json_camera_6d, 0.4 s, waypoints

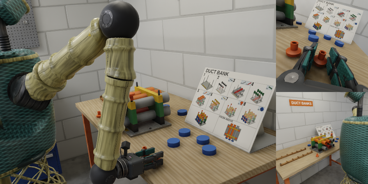R 63 245 1000, 76 -9 64, 65 14 -75, 36. Base. Camera 526, -10 -96 -25
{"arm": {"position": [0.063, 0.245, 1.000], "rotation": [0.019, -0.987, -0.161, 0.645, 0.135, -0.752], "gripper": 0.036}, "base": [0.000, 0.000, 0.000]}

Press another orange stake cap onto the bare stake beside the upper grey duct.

{"arm": {"position": [0.062, 0.219, 0.996], "rotation": [-0.007, -0.990, -0.140, 0.661, 0.101, -0.743], "gripper": 0.027}, "base": [0.000, 0.000, 0.000]}
